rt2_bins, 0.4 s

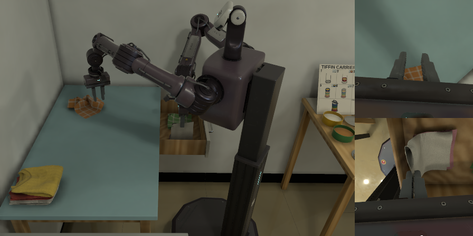R 284 -39 884, -7 11 -99, 54 -83 -13, 2. L 614 203 1052, 0 0 -100, 53 85 0, 27. Base. Camera -362 1160 1868, 40 -72 -57, -86 -52 4

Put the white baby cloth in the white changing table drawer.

0 126 132 124 129 129 128 255 128 128 128 128 128 128 192 128 128 128
